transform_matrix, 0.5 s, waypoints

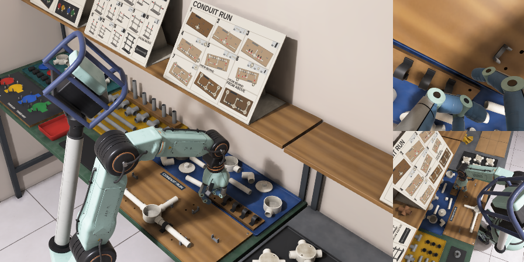R 443 72 64, 7 2 -100, -38 93 -1, 42, tips 0 27 108, 26 15 147, -26 15 147. Base. Camera -88 -1115 1294, 29 76 -58, 93 -36 0
matrix: -0.924 -0.375 0.070 0.443 -0.375 0.927 0.019 0.072 -0.072 -0.008 -0.997 0.064; gripper: 0.042; thumb: 0.000 0.027 0.108; index: 0.026 0.015 0.147; middle: -0.026 0.015 0.147
base: 0.000 0.000 0.000

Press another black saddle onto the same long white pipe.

matrix: -0.921 -0.379 0.090 0.496 -0.377 0.926 0.037 0.080 -0.097 0.000 -0.995 0.065; index: 0.026 0.014 0.147
